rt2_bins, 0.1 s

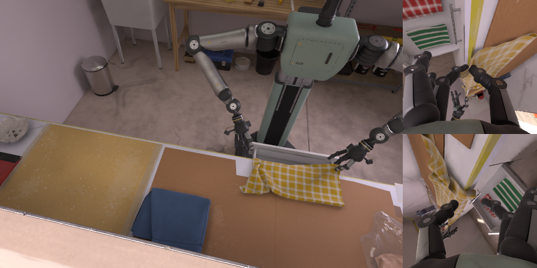R 441 -213 882, 58 50 -65, -50 -42 -76, 44, tips 0 -32 145, 23 101 131, 0 31 146, -23 101 131. L 458 237 883, 41 -49 -77, 89 2 46, 0, tips 0 7 145, 23 -77 145, 0 -9 148, -23 -77 146. Base. Camera 1230 -285 1979, -59 -14 -79, -23 97 1

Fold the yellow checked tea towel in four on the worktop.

0 128 128 128 126 128 128 175 128 131 128 128 128 128 128 124 128 128 128 128 128 128 128 128 128 128 255 128 128 128 128 128 128 128 128 128 128 128 128 128 128 128
